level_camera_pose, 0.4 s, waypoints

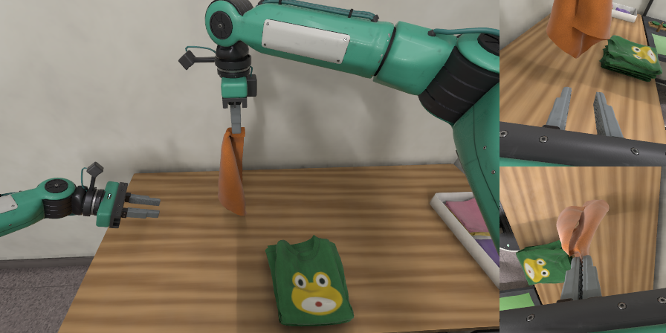R -30 283 473, 1 100 0, -6 0 100, 2. L -249 488 406, 89 41 21, 23 0 -97, 30. Base. Head -3 40. Camera 1441, 0 65 76, 100 0 0
R492571368501600500494500600002 L438622351589541521523500403030 B500500500 E500500

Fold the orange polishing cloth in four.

R492571368501600500481501598000 E499500
